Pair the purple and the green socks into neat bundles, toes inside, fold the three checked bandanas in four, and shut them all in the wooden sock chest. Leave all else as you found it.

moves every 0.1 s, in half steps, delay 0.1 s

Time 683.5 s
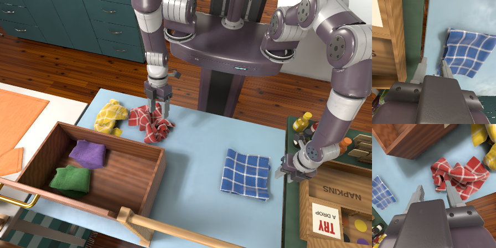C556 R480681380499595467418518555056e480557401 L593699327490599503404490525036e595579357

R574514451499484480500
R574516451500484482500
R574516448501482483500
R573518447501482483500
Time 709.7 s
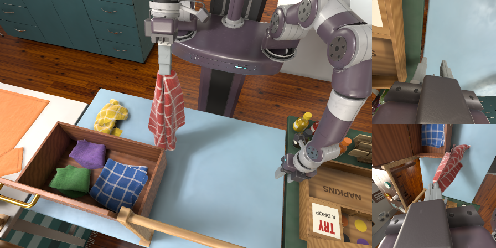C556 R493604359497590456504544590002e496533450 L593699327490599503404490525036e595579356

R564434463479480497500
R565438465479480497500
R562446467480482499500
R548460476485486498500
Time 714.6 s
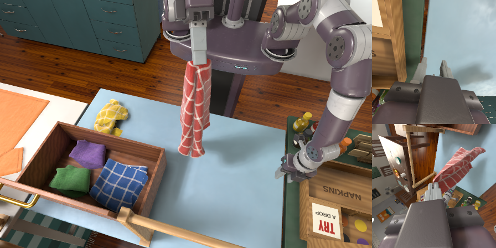C556 R512586348509579439488561578002e496531451 L593699327490599503404490525036e595581359

Re500496500 L500498500e498516525
Re500496500 L500498500500500500504e498518525
R499498498 L497496500496500498500e494510521
R498498491 L492492497492500497500
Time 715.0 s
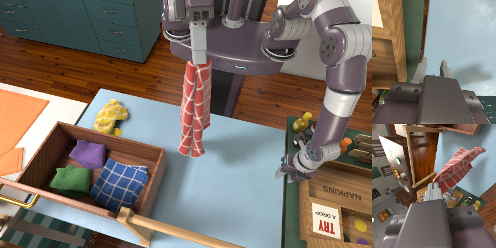C556 R512586348509579439488561578002e496531451 L593699327490599503404490525040e594584364

R494496481497502500500 L482484492485500495500
R491496468494504500500 L473476484476498494500
R489498460494504500500 L466472482471498494500
R488496455493504498500 L462470480468498494500
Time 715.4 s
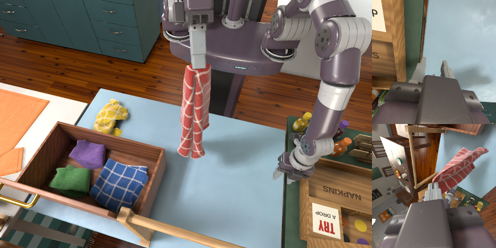C556 R511586343509578438489562578002e497531447 L590697325494599492403496525040e591580367

R489494454492504499500 L457468484466500498500
R489496454493504501500 L454466487466500500500
R489496454493504501500 L455464491466500503500
R489496454494504500500 L454464495466502506500
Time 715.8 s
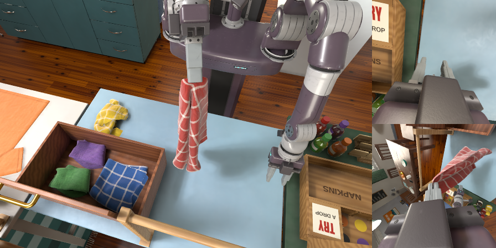C556 R509586333507576435492565575002e497531439 L581690321497595468403505524040e585575374

R490494458494504500500 L459466499468502506500e491520587
R491494463492502499500 L457468503473504508500e492504549
R493496461e500504484 L452468502474508510500e490490525
R490500458494502500500e501508465 L447466503472510511500e486484515
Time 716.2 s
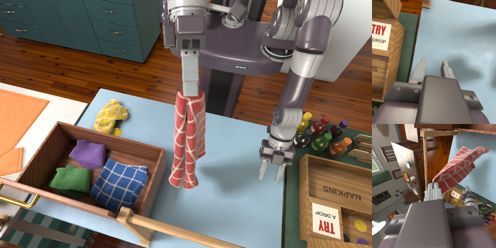C556 R507585322506573432494568573002e498533429 L571683320492583445403507525040e582576390

R490498455494504500500e500506479 L444464506471510512500e484482506
R489496457494504500500e500506482 L441464509471512512500e483484502
R490496461494502500500e500508482 L440464510471514512500e480490496
R492498467 L440468513471514512500
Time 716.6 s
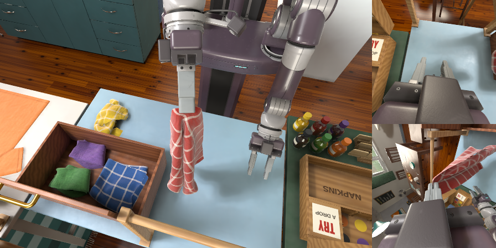C556 R505585312505571429496571570002e498535421 L560675320481569430405506531040e578573391

R494496471498502501500 L437470513471514515500
R496496483 L435472517472516516500
L431474521473516518500
R500498500 L429476525473516518500
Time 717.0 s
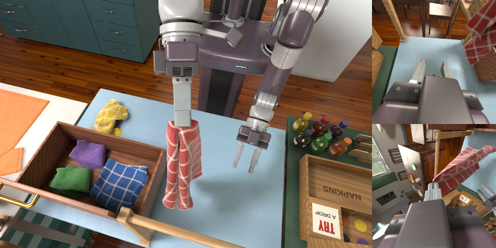C556 R504585307504570429496571570002e498537417 L546669323467550420408503539040e574576393

Re500504497 L427478526476518518500e448510450
R499498498 L429480528478518517500e445516449
L433486524480518517500e458526473
L452490521485514513500e475526493
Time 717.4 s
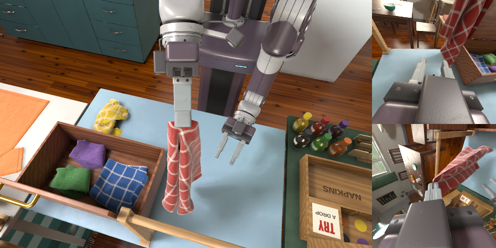C556 R503585306504570429496571570002e498538417 L531665328453531418413500550040e564579387

R501496504 L471492515491508508500e485516495
L487494509495504504500
hold
hold
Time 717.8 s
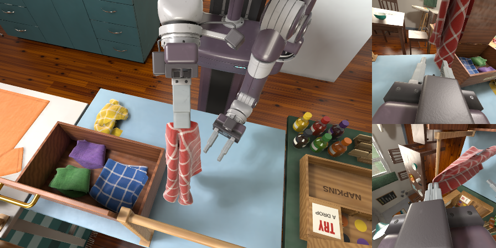C556 R503585306504570429496572570002e498538417 L525664330447524419416499554040e562581386

hold
hold
hold
L503498503
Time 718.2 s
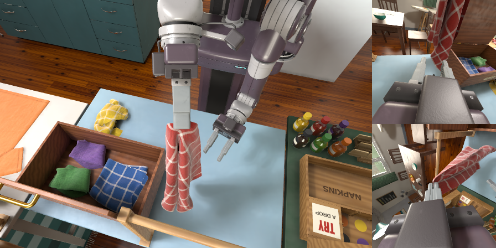C556 R503585306504570429496572570002e498538417 L525664330447524419416499554040e562581386

R503498503
R503498503
hold
hold
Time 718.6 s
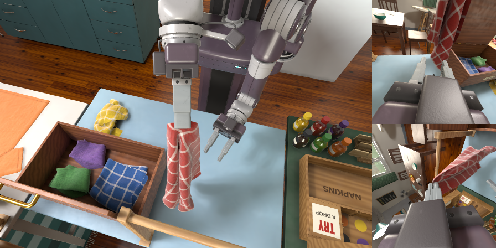C556 R504585306504570429496572570002e498538417 L526664330447524419416499554040e562581386

hold
hold
hold
hold
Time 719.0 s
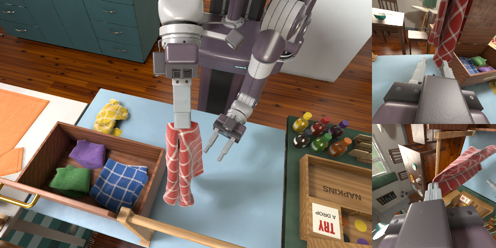C556 R504585306504570429496572570002e498538417 L525664330447524419416499554040e562581386

hold
hold
hold
hold
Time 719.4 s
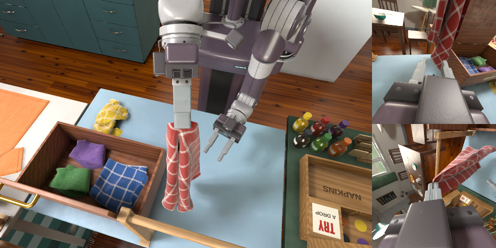C556 R504585306504570429496572570002e498538417 L525664330447524419416499554040e562581386

hold
hold
hold
hold
